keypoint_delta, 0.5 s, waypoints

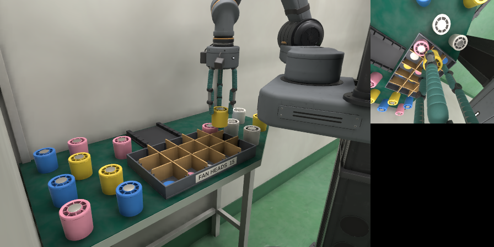R 114 250 786, 0 100 0, 88 0 48, 56. Base. Camera 389, 0 36 93, 100 1 0

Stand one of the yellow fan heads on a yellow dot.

R512501480505500503496500495
